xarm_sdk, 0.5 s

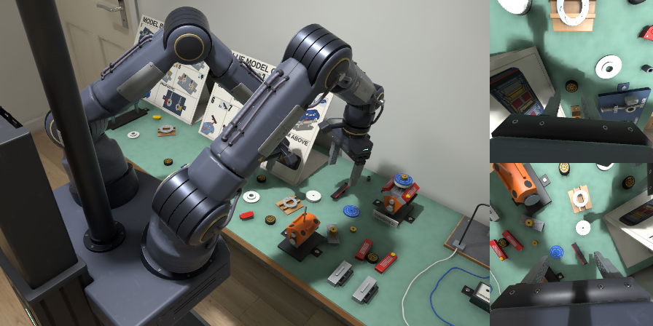R 536 -247 113, -9 4 -100, 42 91 0, 88. L 459 -33 43, 7 25 -97, -96 28 0, 39. Base. Camera -268 -640 807, 58 54 -62, 69 -73 1
right.set_servo_cartesian([536.1, -246.7, 113.4, 179.9, -5.5, 155.4])
right.set_gripper_position(677)
left.set_servo_cartesian([459.3, -32.5, 42.7, 179.9, 14.9, -106.2])
left.set_gripper_position(299)
base.move(0.0, 0.0, 0.0)

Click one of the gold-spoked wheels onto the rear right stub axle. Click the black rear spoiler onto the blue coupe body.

right.set_servo_cartesian([547.3, -245.7, 104.9, 179.5, -5.9, 133.2])
left.set_servo_cartesian([459.2, -32.6, 43.0, 179.9, 14.9, -106.2])
base.move(0.0, -0.2, 0.0)
